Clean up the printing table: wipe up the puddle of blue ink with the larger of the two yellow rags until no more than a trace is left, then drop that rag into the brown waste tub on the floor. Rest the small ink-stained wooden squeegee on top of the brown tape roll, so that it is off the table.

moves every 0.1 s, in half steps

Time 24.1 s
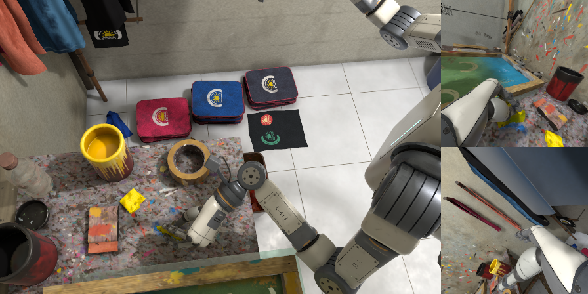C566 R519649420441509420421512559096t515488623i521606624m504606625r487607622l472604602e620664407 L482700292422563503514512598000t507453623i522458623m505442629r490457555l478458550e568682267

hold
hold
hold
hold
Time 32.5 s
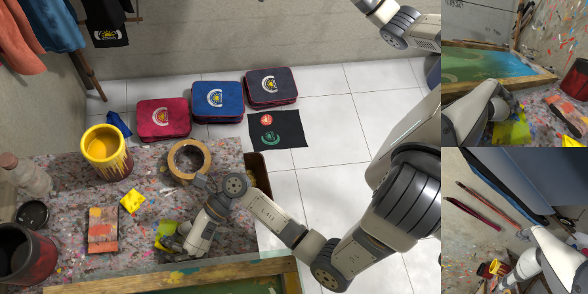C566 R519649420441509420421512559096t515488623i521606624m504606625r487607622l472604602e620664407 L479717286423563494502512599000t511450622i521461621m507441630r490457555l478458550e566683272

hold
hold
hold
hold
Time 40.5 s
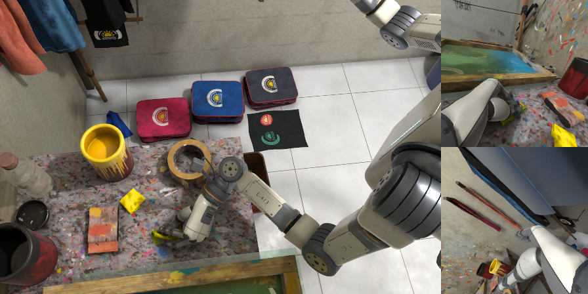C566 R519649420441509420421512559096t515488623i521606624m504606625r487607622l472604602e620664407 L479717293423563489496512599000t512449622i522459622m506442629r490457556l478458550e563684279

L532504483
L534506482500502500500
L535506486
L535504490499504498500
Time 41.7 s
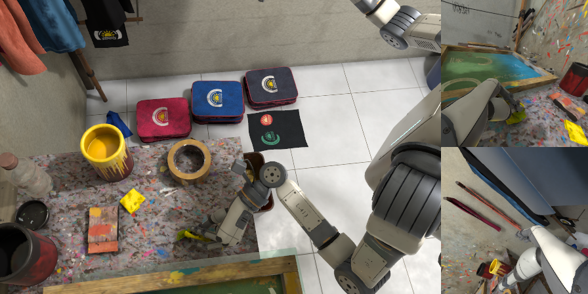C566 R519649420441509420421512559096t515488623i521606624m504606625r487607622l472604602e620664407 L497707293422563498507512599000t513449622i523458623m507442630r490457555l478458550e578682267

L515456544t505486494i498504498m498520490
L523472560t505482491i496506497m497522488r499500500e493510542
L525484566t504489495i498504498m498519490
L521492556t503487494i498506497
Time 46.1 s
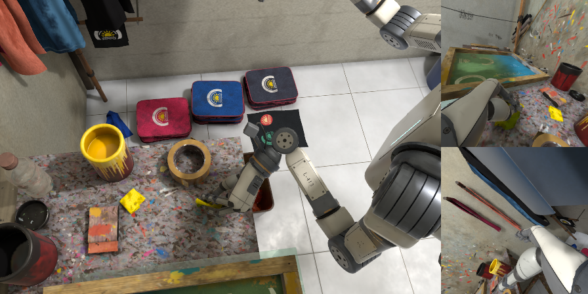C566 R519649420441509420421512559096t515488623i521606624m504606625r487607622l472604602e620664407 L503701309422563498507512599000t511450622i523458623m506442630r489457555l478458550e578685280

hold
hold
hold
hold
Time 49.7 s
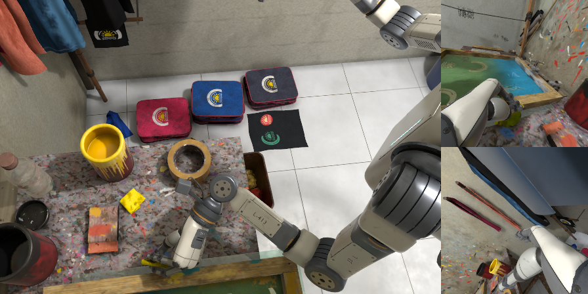C566 R519649420441509420421512559096t515488623i521606624m504606625r487607622l472604602e620664407 L474705277424563485490512599000t511450622i523458623m505442630r489457555l478458550e563683272

L498534532
L497528535l500501500
L497526535
L498524530
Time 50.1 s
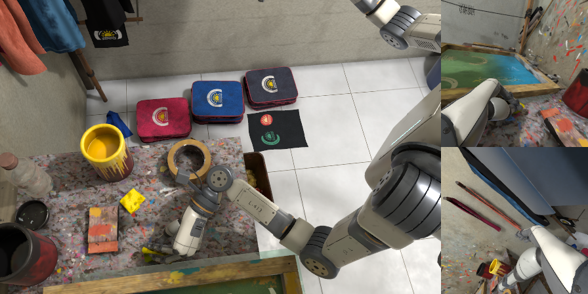C566 R519649420441509420421512559096t515488623i521606624m504606625r487607622l472604602e620664407 L473711285424563484490512599000t513450623i522456624m509441630r489457555l477458550e562684278

L499524522
L499522515
L499520511
L500518506
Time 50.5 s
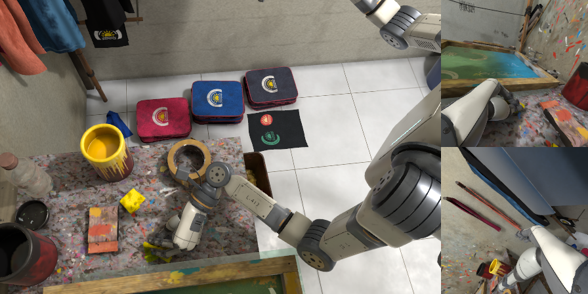C566 R519649420441509420421512559096t515488623i521606624m504606625r487607622l472604602e620664407 L473716288424563484490512599000t513450623i522456624m509441630r489457555l477458550e561684281

L498512507
Ll501500501
L504500505
L508500504
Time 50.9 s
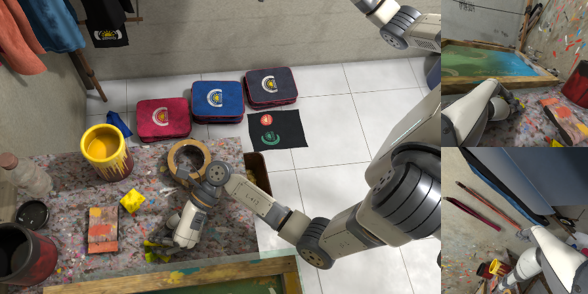C566 R519649420441509420421512559096t515488623i521606624m504606625r487607622l472604602e620664407 L473717289424563485490512599000t513450623i522456624m509441630r489457555l478458551e560684282

L508500497e501500491
L503500490
L498500488
L495500491
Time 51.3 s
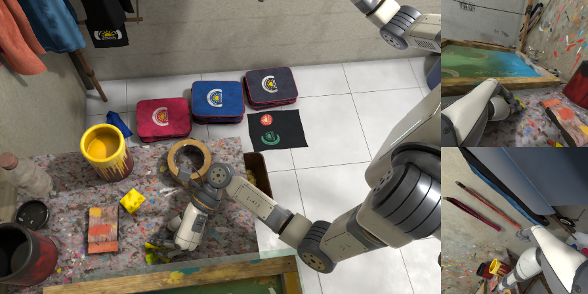C566 R519649420441509420421512559096t515488623i521606624m504606625r487607622l472604602e620664407 L473717287424563485490512599000t513450623i522456624m509441630r489457555l478458551e561684281

L490500497
L488500502
L492500507
L498500511
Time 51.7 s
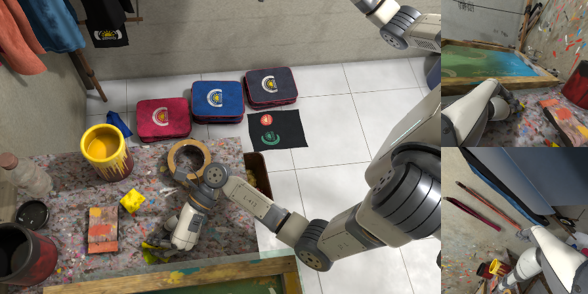C566 R519649420441509420421512559096t515488623i521606624m504606625r487607622l472604602e620664407 L472717288424563485490512599000t513450623i522456624m509441630r489457555l478458551e559684281

L504500511
L508500506
L511500501
L511500494
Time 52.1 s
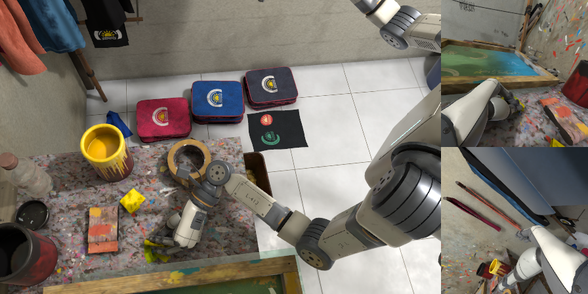C566 R519649420441509420421512559096t515488623i521606624m504606625r487607622l472604602e620664407 L473717289424563485490512599000t513450623i522456624m509441630r489457555l478458551e560684282

L505500490
L499500490
L493500492
L490500495
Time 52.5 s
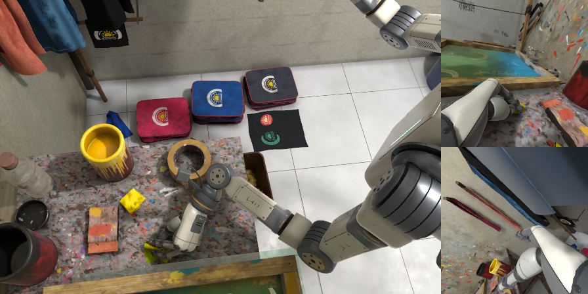C566 R519649420441509420421512559096t515488623i521606624m504606625r487607622l472604602e620664407 L473717287424563485490512599000t513450623i522456624m509441630r489457555l478458551e561684281

L490500501
L491500510
L491498516500504500500
L488498519500508500500
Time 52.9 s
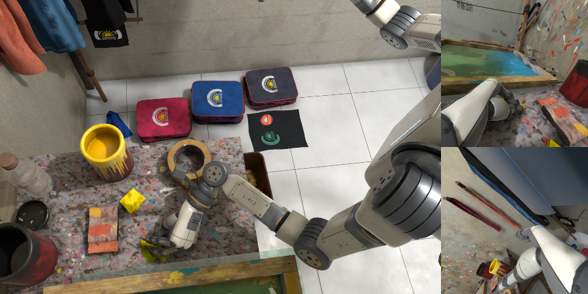C566 R519649420441509420421512559096t515488623i521606624m504606625r487607622l472604602e620664407 L471717289424563486492512599000t513450623i522456624m509441630r489457555l478458551e559684282

L486498522500512500500
L487496524500514500500
L488496527500514500500
L491494530500516500500
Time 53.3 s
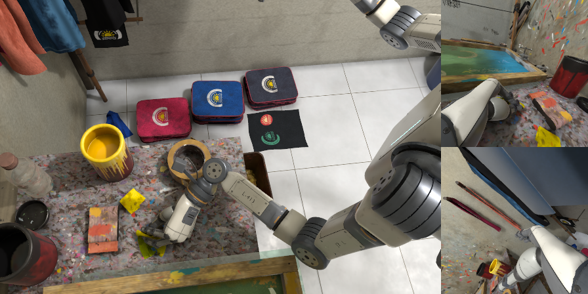C566 R519649420441509420421512559096t515488623i521606624m504606625r487607622l472604602e620664407 L468716295423563494502512599000t513450623i522456624m509441630r489457555l478458551e558683282

L498494532500516500500
L503494533500514500500
L508490535500514500500e502500493
L512482534500514500500e497498486
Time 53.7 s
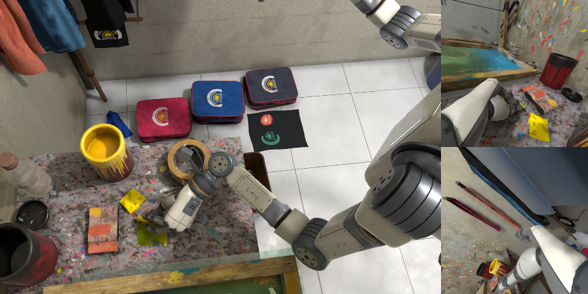C566 R519649420441509420421512559096t515488623i521606624m504606625r487607622l472604602e620664407 L468714302422563501511512599000t513449623i522456624m509441630r489457555l478458551e558684282

L517468526500512500500e503500484
L523450518500508500500e510502486
L534438512500510500500e516502480
L545436508500514500500t504487494i498507497m496520490e526500470
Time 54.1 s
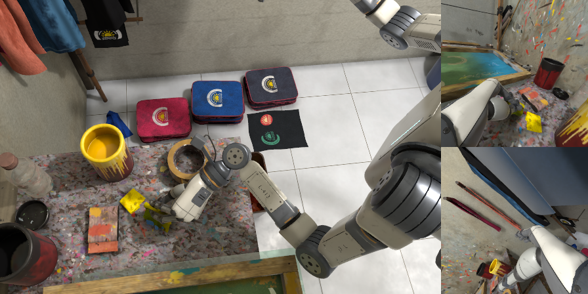C566 R519649420441509420421512559096t515488623i521606624m504606625r487607622l472604602e620664407 L473704306423563507519512597000t513449623i522456624m509441630r489457555l478458551e560684278

L561448505500522500500t504483492i497508496m495521489e538496451
L567464504501528502500t504480489i496510495m494523487e542492439
L546482503501520502500t504476487i496512494m493525486
Lt506473485i496514493m493527485
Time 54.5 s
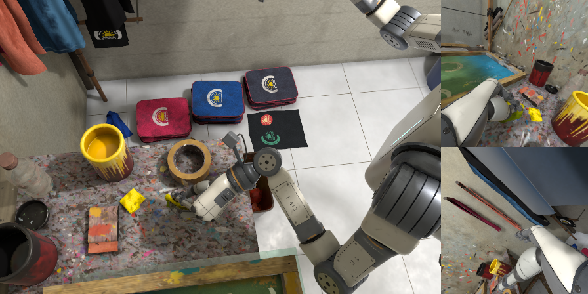C566 R519649420441509420420512559096t515488623i521606624m504606625r487607622l472604602e620664407 L486696308425563520535512593000t512449622i522458623m508441630r489457555l478458551e568683268

Lt506475486i496510494m495526485
L498502501500500500500t506482492i497506497m497523488l500499499
Lt505489496i499502499m498519491
L500500500i500503499
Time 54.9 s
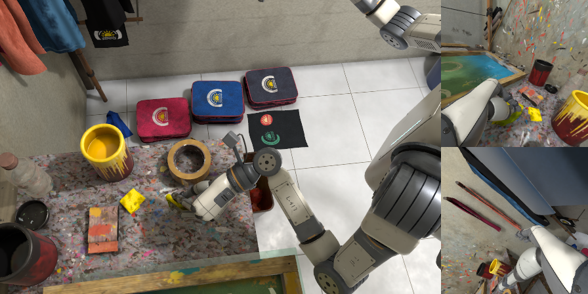C566 R519649420441509420421512559096t515488623i521606624m504606625r487607622l472604602e620664407 L485696308425563520535512593000t510450622i519457623m506441630r489457555l477458550e568683268

L520494502500508500500m499519490l501500500
L546484503500522500500
L552482503500524500500l501501501
L539488503500518500500t504488495
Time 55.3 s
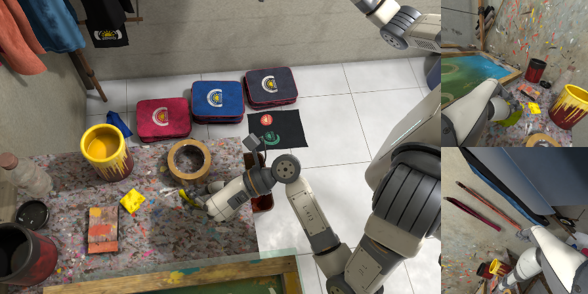C566 R519649420441509420421512559096t515488623i521606624m504606625r487607622l472604602e620664407 L494693309428563530547512587000t512450622i523456623m509441630r489457555l478458550e573680261

L520494502500510500500t505486493i498506497m496521489
Lt504489495i498505498m496519490
hold
hold
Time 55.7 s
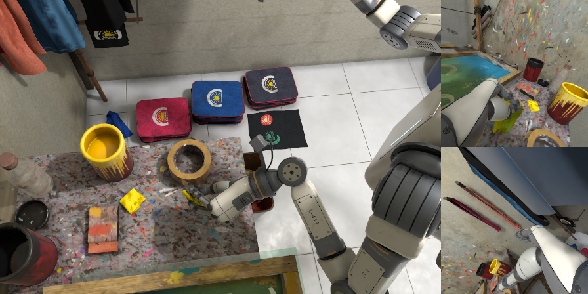C566 R519649420441509420421512559096t515488623i521606624m504606625r487607622l472604602e620664407 L496692310429563532550512586000t515449622i523456624m508443629r489457555l478458551e574679258

hold
hold
hold
hold
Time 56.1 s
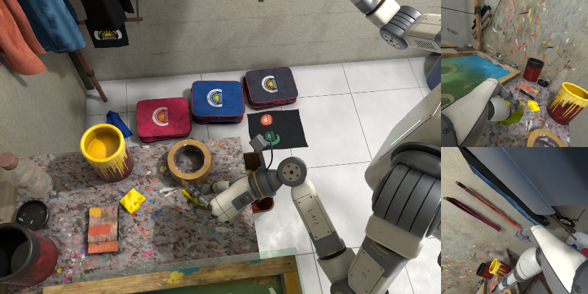C566 R519649420441509420421512559096t515488623i521606624m504606625r487607622l472604602e620664407 L495692310429563532550512586000t515449622i523455624m509442629r489457555l478458551e574679258

Lt502487495i497507497m496519491
Lt502489496i498506498m497518491
Lm499518491
Lt505489495i498505498
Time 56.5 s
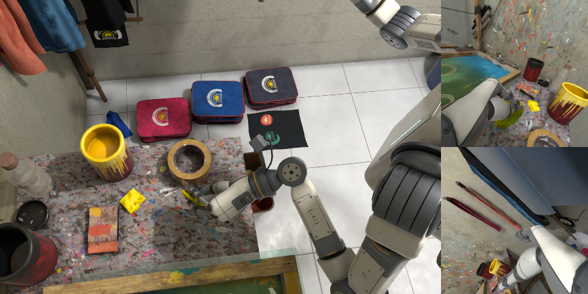C566 R519649420441509420421512559096t515488623i521606624m504606625r487607622l472604602e620664407 L495692310429563532550512586000t514449623i524456624m506443630r489457555l478458551e574679258

hold
hold
hold
hold
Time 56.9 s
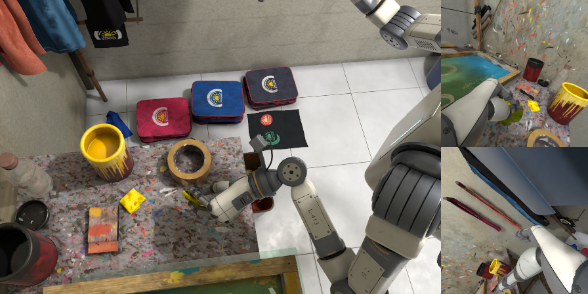C566 R519649420441509420421512559096t515488623i521606624m504606625r487607622l472604602e620664407 L495692310429563532550512586000t513450622i523456624m505443629r489457555l478458551e574679258

hold
hold
hold
hold
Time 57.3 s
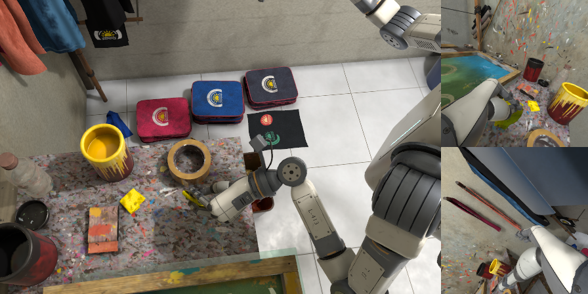C566 R519649420441509420421512559096t515488623i521606624m504606625r487607622l472604602e620664407 L495692310429563532550512586000t513450622i523456624m505443629r489457555l478458551e574679258

hold
hold
hold
hold
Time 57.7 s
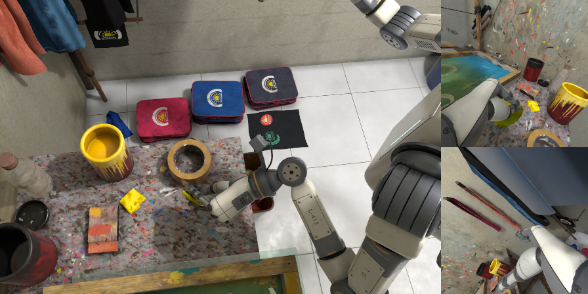C566 R519649420441509420421512559096t515488623i521606624m504606625r487607622l472604602e620664407 L495692310429563532550512586000t513450622i523456623m505443629r489457555l478458551e574679258

hold
hold
hold
hold
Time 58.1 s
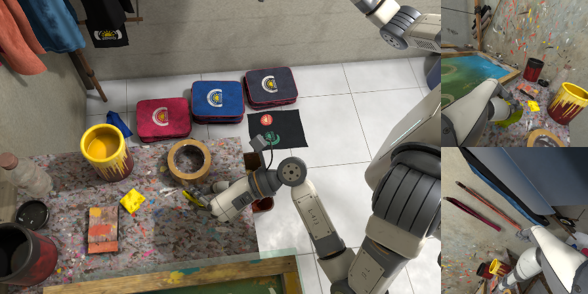C566 R519649420441509420421512559096t515488623i521606624m504606625r487607622l472604602e620664407 L495692310429563532550512586000t513450622i523456624m505443629r489457555l478458551e574679258

hold
hold
hold
hold
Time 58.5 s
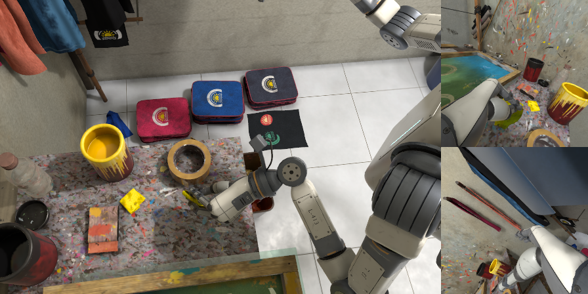C566 R519649420441509420421512559096t515488623i521606624m504606625r487607622l472604602e620664407 L495692310429563532550512586000t513450622i523456624m505443629r489457555l478458551e574679258

hold
hold
hold
hold
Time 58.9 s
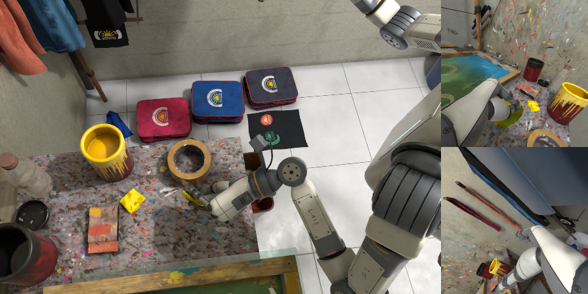C566 R519649420441509420421512559096t515488623i521606624m504606625r487607622l472604602e620664407 L495692310429563532550512586000t513450622i523456624m505443629r489457555l478458551e574679258

hold
L506500506500506500500
L513498514500512500500
L522498522498522501500
